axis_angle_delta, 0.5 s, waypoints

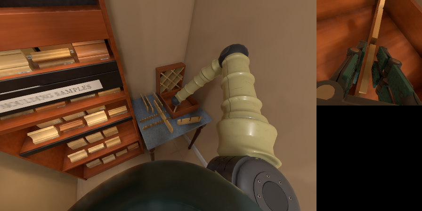R 768 -559 902, 50 -49 -71, -70 -71 0, 22. Base. Head -25 46. Camera 124 -35 1689, 63 -29 -72, -42 -91 0

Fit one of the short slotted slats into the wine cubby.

position: 1.5 5.7 5.1; rotation: -0.03 -0.01 1.00 7.0
base: 0.0 0.0 0.0
